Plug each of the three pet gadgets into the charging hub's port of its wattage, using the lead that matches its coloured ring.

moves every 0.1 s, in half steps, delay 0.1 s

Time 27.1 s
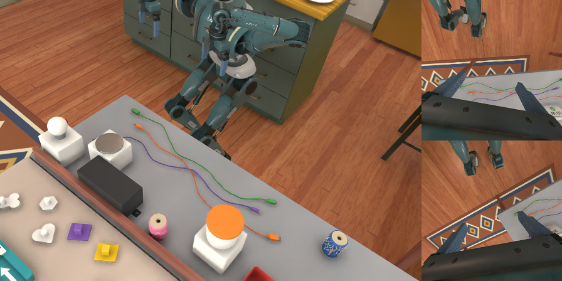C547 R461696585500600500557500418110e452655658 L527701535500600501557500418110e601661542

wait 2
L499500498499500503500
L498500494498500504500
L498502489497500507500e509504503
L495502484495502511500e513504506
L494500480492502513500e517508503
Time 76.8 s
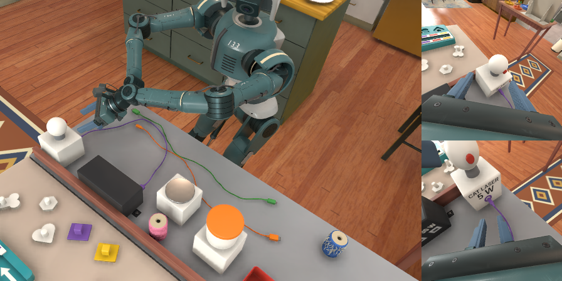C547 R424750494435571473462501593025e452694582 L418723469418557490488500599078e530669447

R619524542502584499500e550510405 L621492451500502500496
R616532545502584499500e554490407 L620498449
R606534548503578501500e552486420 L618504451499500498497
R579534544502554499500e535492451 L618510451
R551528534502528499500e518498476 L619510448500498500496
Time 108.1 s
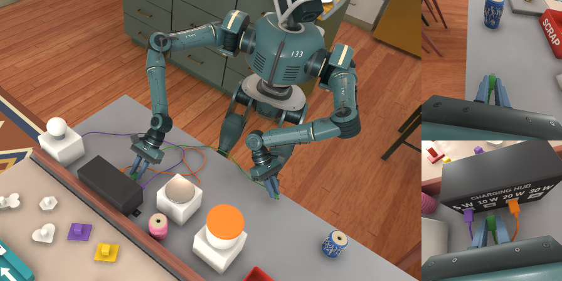C547 R463760442462577448420500559018e475685538 L590760431543571444420500440014e631682452

hold
R498500501e499496498
R498502501e500496500
Re500498500
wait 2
R495498496
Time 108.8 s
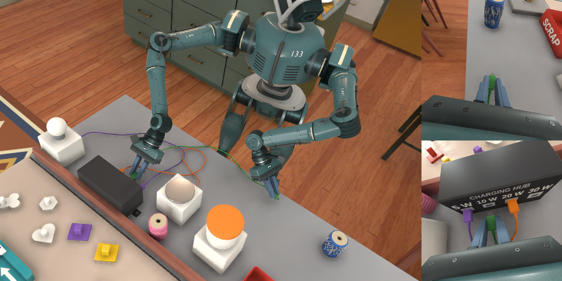C547 R463760443462577448420500560018e475685538 L590760431543571444420500440014e631682452

R492498491500502500500
R491500487
R491500487
R492500491
R494500494
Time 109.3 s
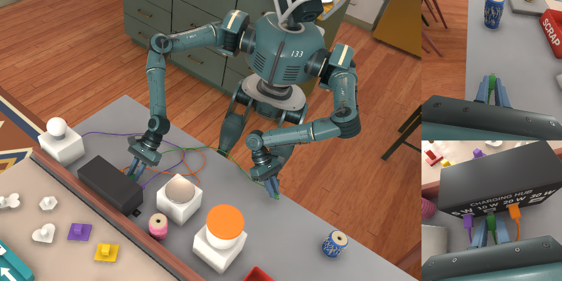C547 R460760440461577449420500560018e476685536 L590760431543571444420500440014e631682452

R496500493
R496502493
R496502493
R496502493
R493502493
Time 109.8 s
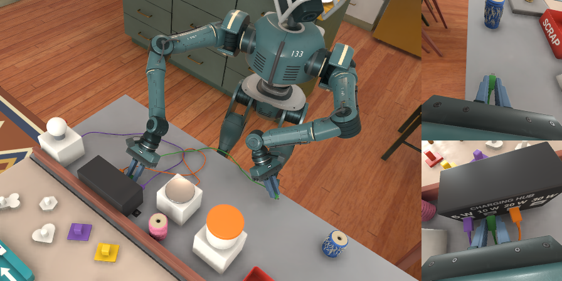C547 R459760438461577449420500560018e477686535 L590760431543571444420500440014e631682452

R491502489
R490502488
R487502487
R486502486
R486502486
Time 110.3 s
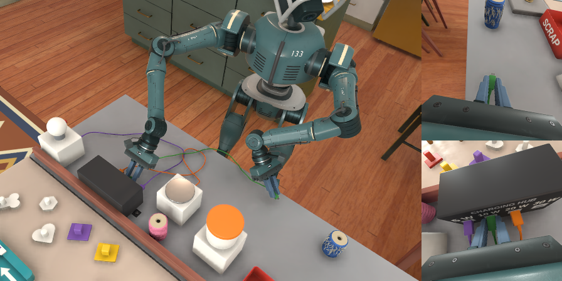C547 R458760437462577449420500560018e478686533 L590760431543571444420500440014e631682452

hold
R486502486
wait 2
R491500489
R494500494
R497500499
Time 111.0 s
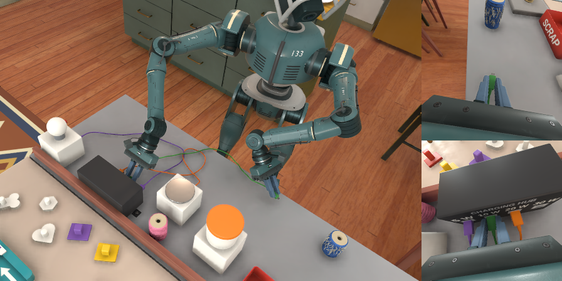C547 R458760437462578450420500560018e478687533 L590760431543571444420500440014e631682452

R502500503
hold
hold
hold
R502500503500500500513 L495498496500504500500
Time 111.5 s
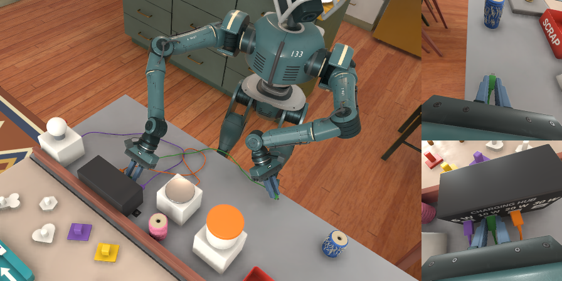C547 R458760437461576449420500560018e477687534 L590760431543571444420500439014e631682452

L487498492500508500500
L478498485498516501500
R501498502 L473498482498526501500
R503488505e497486502 L466498474500538500500
R507474507 L460498469500544500500
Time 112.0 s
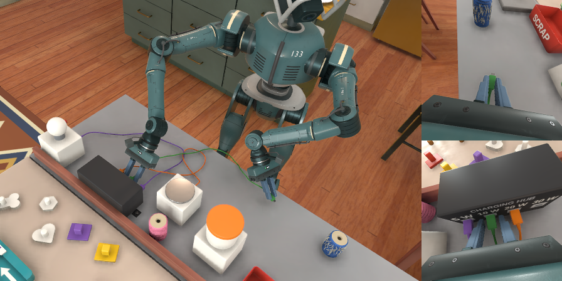C547 R459760438461576449420500560031e477686534 L586760428536571439414500450014e630681452

R513452506 L457496468500546500500
R523438499497496499503 L456498469500546500500
R536434474493488500500 L455498468500548500500e512482499
R550440448488480503503 L454498463498550501500
R565444428485474503500e518482473 L453498462498552501500
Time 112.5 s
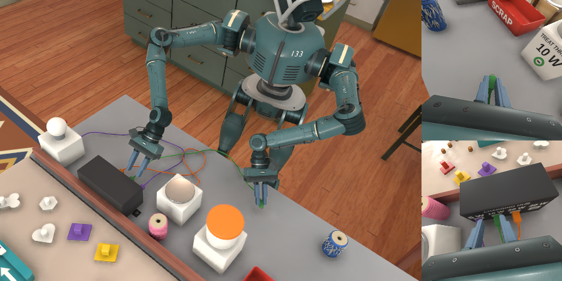C547 R464747437463575445418501557034e476680537 L574759419507571430400500490014e633678452

R574446423482472502500e523484466 L454500463500550500500
R580444418481472500500 L455500465500548500500
R583446419481470500504 L458500465500548500500
R586450419480470499500 L460502464501548502500e526516495
R587452421482472498500 L460504464501546502500e526528495
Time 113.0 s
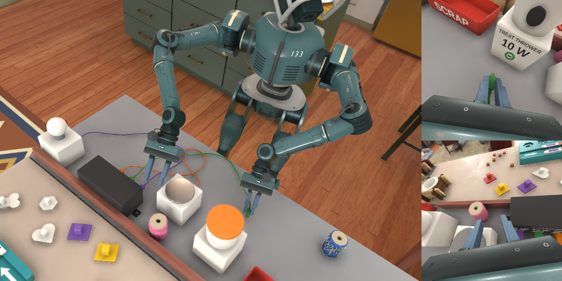C547 R484732416479564426406507533040e482677528 L562759409475571434407501536014e637676451

R588454423482472498500 L466506467498538501500e512526497
R590454422481472496504 L472504473498526501500e502520499
R589458424481472493500 L481504482500514500500
R589460427484474494500 L487504487
R585464432484476494500 L493504493
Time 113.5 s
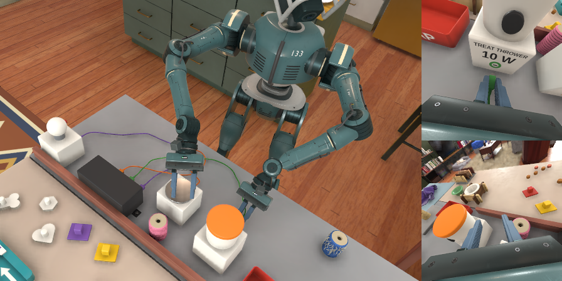C547 R508719395502550414401514505044e494678515 L553760401456571445422500562014e640682450

R580470440487478494500
R566482459491486497500
R551490476
R527496490
R507498496
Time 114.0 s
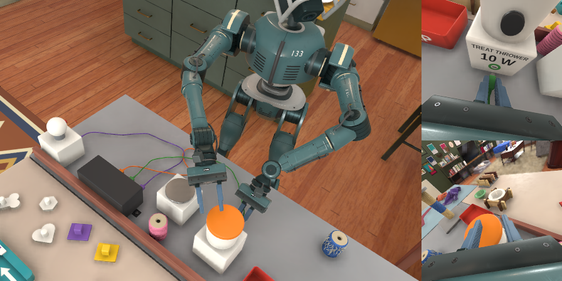C547 R528713381518542411402518489044e509685505 L553761400456571445422500562014e638682450

hold
R500500500
R500502500
R499510496 L499500498
R499520491 L498500497
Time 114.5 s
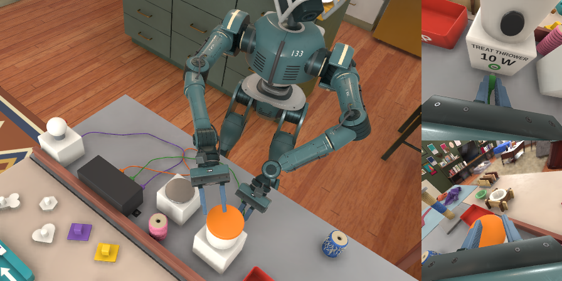C547 R529713381518541411402518489044e510685505 L553761400456571445422500562014e638682450

R499526488 L494502494500502500500
R499528491 L494504494
R502524496 L494502494
R502522499 L494500494e503510501
R500518500 Le503508501
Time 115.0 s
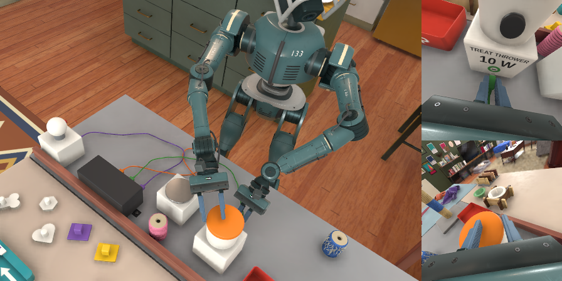C547 R529719379518541411402518489044e515690503 L551761399455571445422500563014e637683451

R503516501501500502500 L502502499
hold
hold
L499502498
R498518501
hold
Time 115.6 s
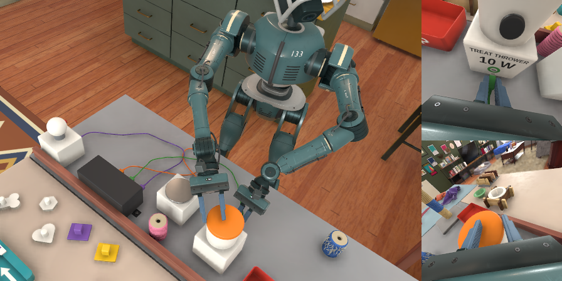C547 R529720379518540410402518489044e515692503 L551761399456571445422500563014e637684451

hold
hold
hold
L499502498
hold
L499504498
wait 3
L498500494
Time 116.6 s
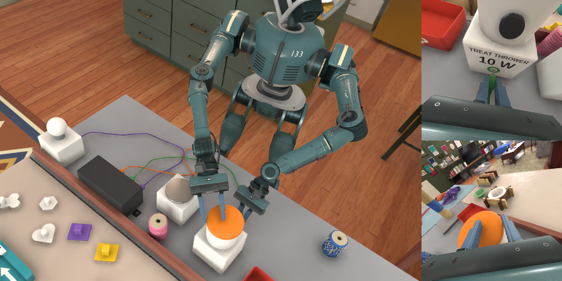C547 R529720379518540410402518489044e515692503 L551762399455571445422500563014e637684451

R500522500 L494498492
R500524500 L493500490
R501526502 L494502492
L494504492
L494504492
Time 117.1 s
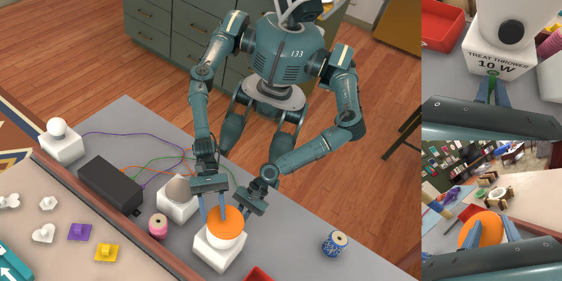C547 R529720379518539410402518489044e516692503 L550761397456571445422500563014e635684451

L496506493
L494506492
L492506488
L488504486
L485504481
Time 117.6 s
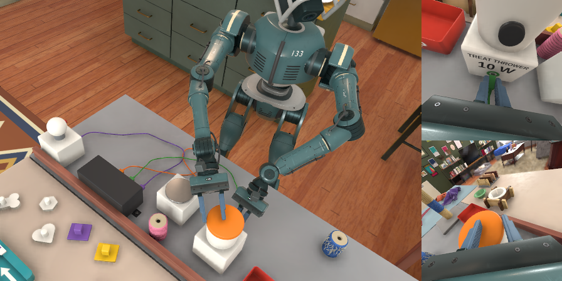C547 R529720379517539410402518489044e516692503 L550761397456571445422500563014e634685451

L483504478
L481504474
L478504471
hold
hold
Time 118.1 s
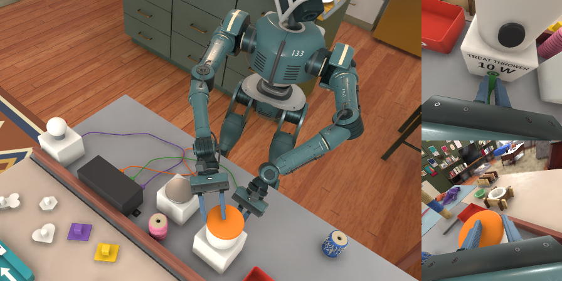C547 R529720379517539410402517489045e516693503 L550761397457573447422500563014e633684451

L483506478
L489506483
L496506493
L502506503
L507506510
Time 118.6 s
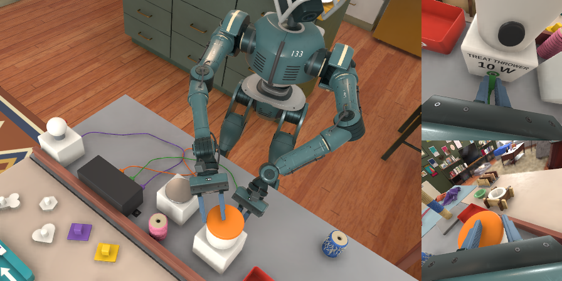C547 R529720379517539410402518489044e515692503 L550761397456571445422500563014e635685451

L510506512
L509502506
hold
hold
hold
hold
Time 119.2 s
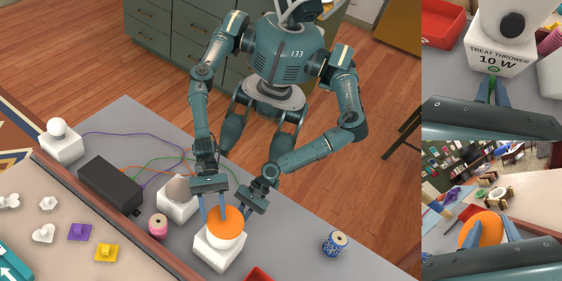C547 R529720379518539410402518489044e515692503 L551762399455571445422500563014e638685450

hold
L501506497
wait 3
L494502494
R498528501 L489500491
L489500491
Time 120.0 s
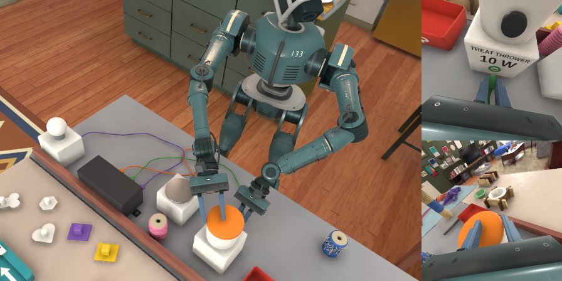C547 R529720379518539410402518489044e515692503 L551762399455571445422500563014e637685451

L493502490
R501530502 L495504489
L494504492
L493506493
L492506491
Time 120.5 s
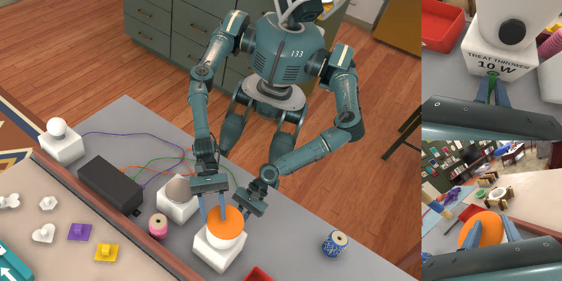C547 R529720379518539410402518489044e515693503 L549762397456571445422500563014e635686451

L490506488
L487504484
L485504481
L483504478
L481504474
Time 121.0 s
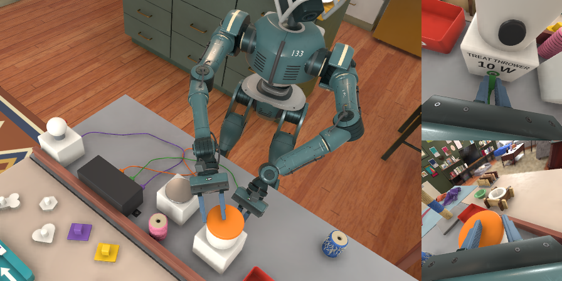C547 R529720379517539410402518489045e516693503 L549762397456572446422500563014e634686451

L478504471
hold
hold
L483506478
L487506484
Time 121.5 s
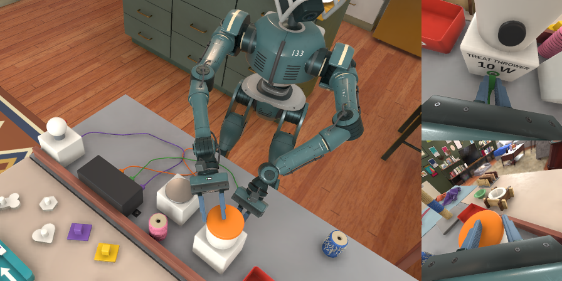C547 R529720379517539409402518489045e516693503 L549762397457573446422500563014e633686451

L496506493
L501504502
L507504510
L512504514
L507502507
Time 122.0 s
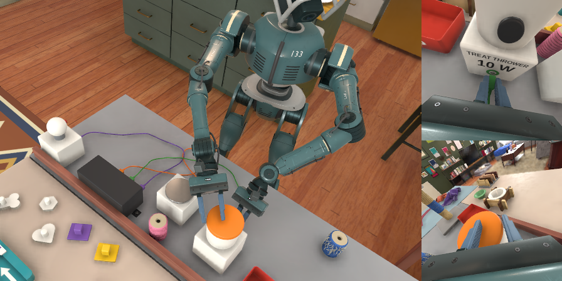C547 R529720379518539409402519489044e515693503 L550762398455571445422500563014e636686450

hold
hold
hold
L497502492e493492500
L492502488
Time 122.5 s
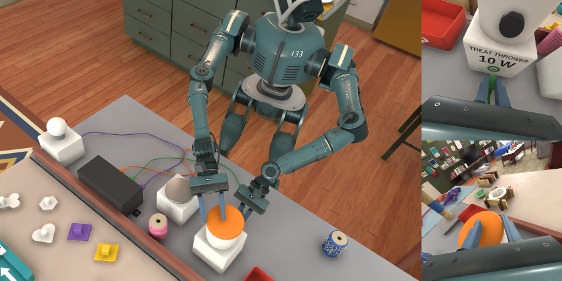C547 R529720379518539410402519489044e515693503 L551762399455571445422500563014e638686450

L492502488
L493504490
L494506492
L494506492
L494506492
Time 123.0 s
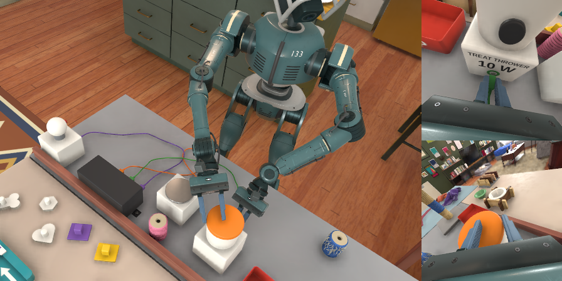C547 R529720379518539410402519489044e515693503 L550762397456571445422500563014e635685451

L494506492
L492504488
L489504483
L485504481
L483504478
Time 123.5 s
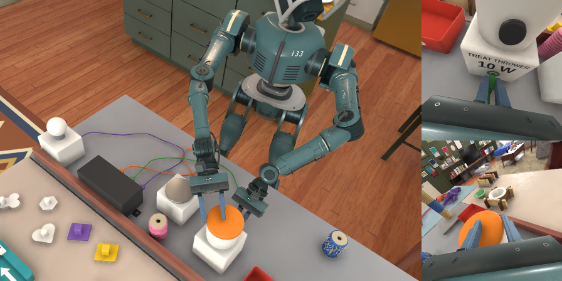C547 R529720379517539410402518489045e515693503 L550762397456572446422500563014e634686451

L481504474
L478504471498502504500
hold
hold
L484506479
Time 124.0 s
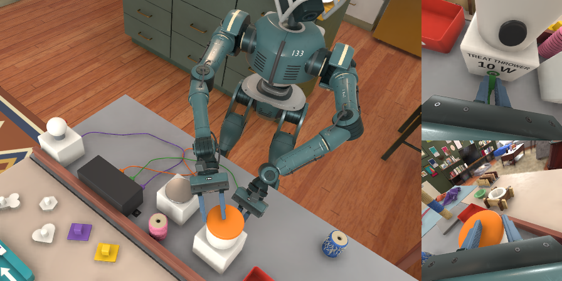C547 R529720379517539409402518489045e516693503 L550762397456573447423500563014e633685451

L490508485
L496508493
L499510498
L500510500500500500500
hold
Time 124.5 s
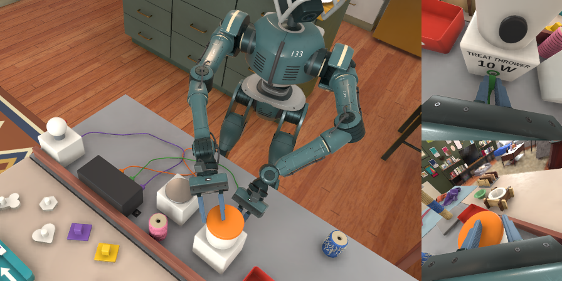C547 R529720379518539409402518489044e515693503 L549762397455571445423500564014e635686451

L500504500
hold
hold
L497504495
L496502493
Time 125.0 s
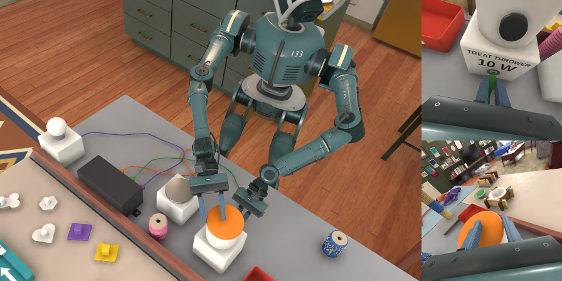C547 R529720379518539410402519489044e515693503 L550763397455571445423500563014e636687451

L496504493
L496504493
L496504493
L496504493
hold
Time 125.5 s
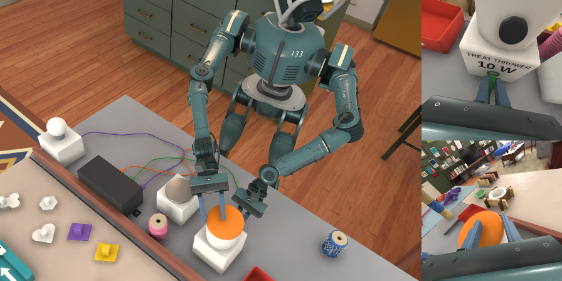C547 R529720379518539410402518489044e515693503 L549762396455571446423500563014e635687451

hold
L496504493
hold
L497506492
L496504493
L496502493
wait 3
L494502492
L496500491
L496500493
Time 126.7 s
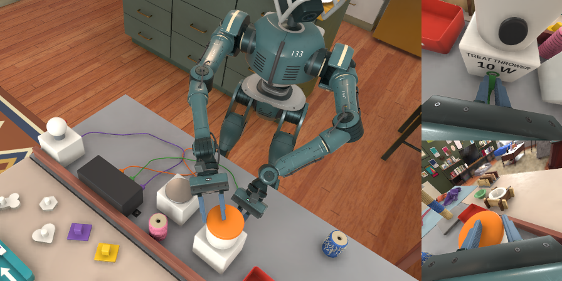C547 R529720379518539410402518489044e515693503 L549762396455571446423500563014e634687451

hold
L493500493
L493502493
hold
L494504494
L496504493
L496506493
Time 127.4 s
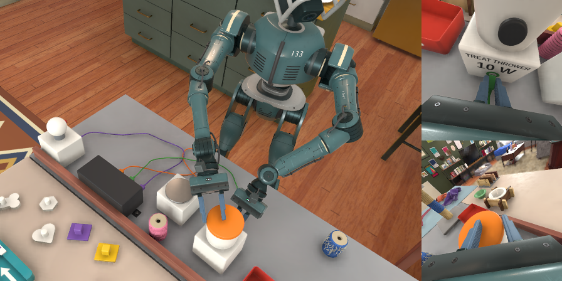C547 R529720379518539410402518489044e515693503 L549762396456571446422500563014e634687451

L497506492
L498506489
hold
L501506490
hold
L502504489
L502502489
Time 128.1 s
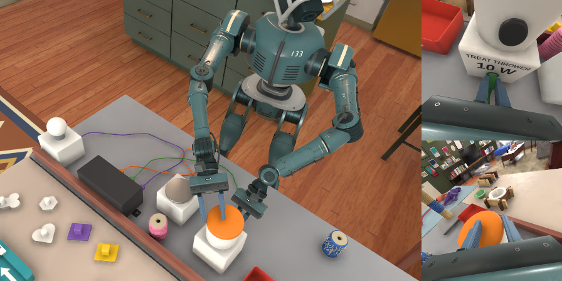C547 R529720379518539410402518489044e515693503 L549762396455571446423500564014e634687451

hold
L501500487
L499498488
hold
L499496488
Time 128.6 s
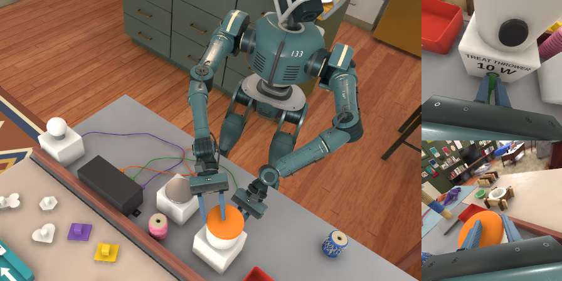C547 R529720379518539410402519489044e515693503 L549762396455572447423499564014e634687451

L498496489
L496496491
L494496492
L493498490
L492498491
L494498492
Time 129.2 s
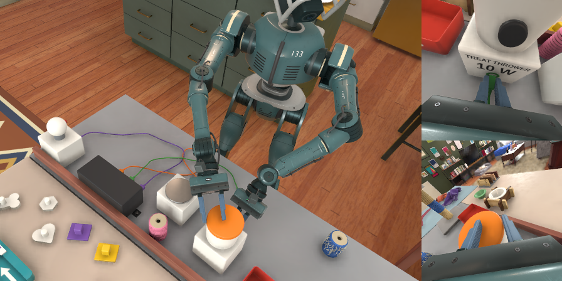C547 R529720379518539410402518489044e515693503 L548762396456572446423500563014e634687451

hold
L494498492500500500500
hold
L493500490502500499500
hold
L493502490502500499500
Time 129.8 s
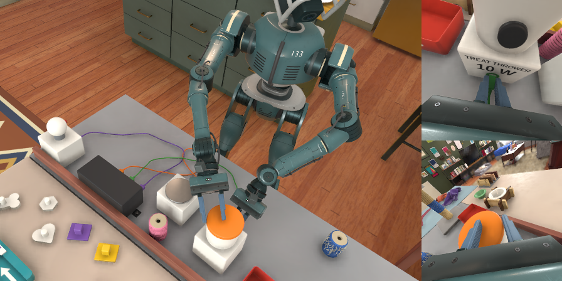C547 R529720379518539410402518489044e515693503 L548762396457573447423500563014e633686451

L492502488
L491502487502500499500
L490502485
L490504485500500500500
L489504483500500500500
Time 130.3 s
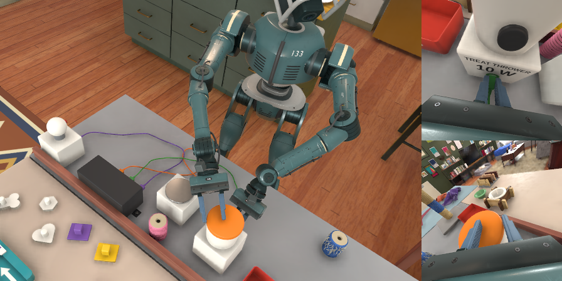C547 R529720379518539410402518489044e515693503 L548762396458575449422500563014e632686452

L488504482
L488502482500500500500
L487504480502500499500
R496508493502500499500 L497506495
hold
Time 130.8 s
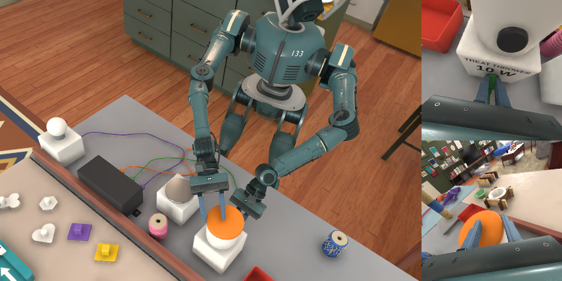C547 R529720379517539410402518489045e515693503 L548762396460577450422500563014e631686452

R498508497501500502500
hold
hold
L499506496495500503500
L501504497491500508500
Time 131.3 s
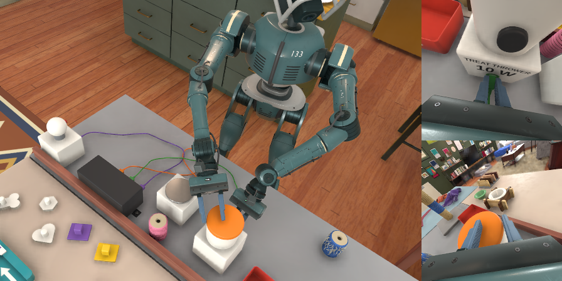C547 R529720378518538409402519489044e515693503 L548762396459576450422500563014e631686452

L503504501491500508500
L505502504493500504500
hold
hold
hold
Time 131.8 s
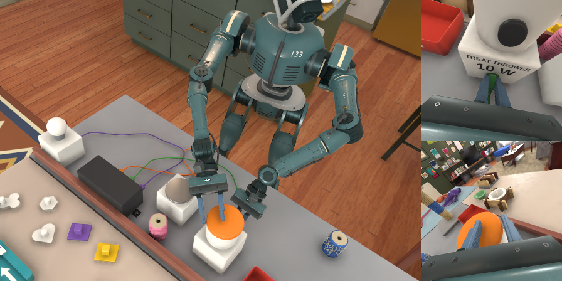C547 R529720378518538409402519489044e515693503 L548762396455570445423500563014e634687451

L500500500500500500500
hold
hold
hold
L500500500
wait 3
R498494501 L500500500500500500513
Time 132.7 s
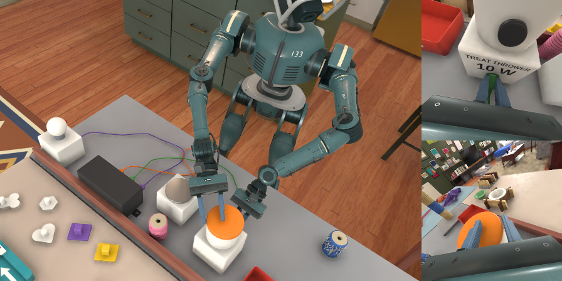C547 R529720378518538409402519489044e515693503 L548762396455570445423500563014e634687451

R497478499
R492444498
R489418498 L501498502
R486396497 L508488509
R486390497 L515472519
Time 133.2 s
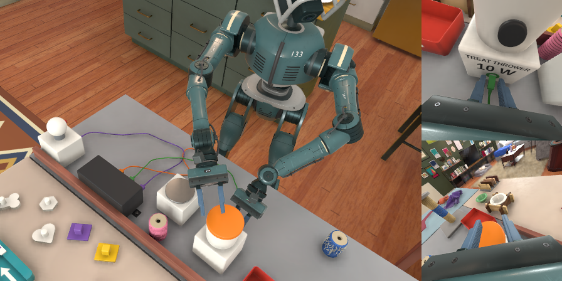C547 R527707378518539410402518489044e514687503 L549762396455570445423500563027e635687451

R489402498 L523444528
R494430499 L530418538e552436499
R497464499 L534400540
L534396540
L525412531
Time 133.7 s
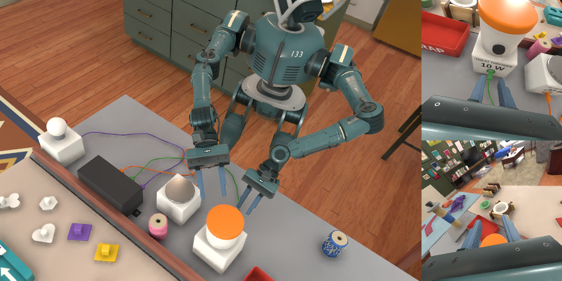C547 R525688378518539410402518489044e519676502 L556742405455570445423500563027e646674451

L517436522e527456511
L508466512
L502490503
hold
hold
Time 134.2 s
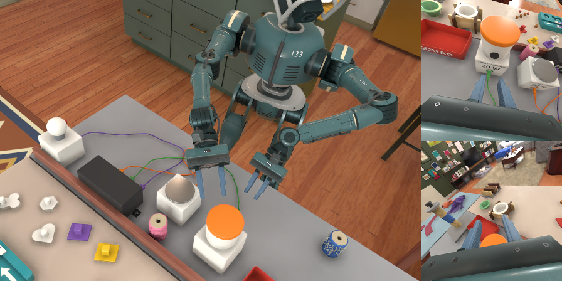C547 R525688377518539410402518489044e519676502 L559730409455570445423500563027e653665453

hold
hold
L501498502
R501498497 L499496503
hold
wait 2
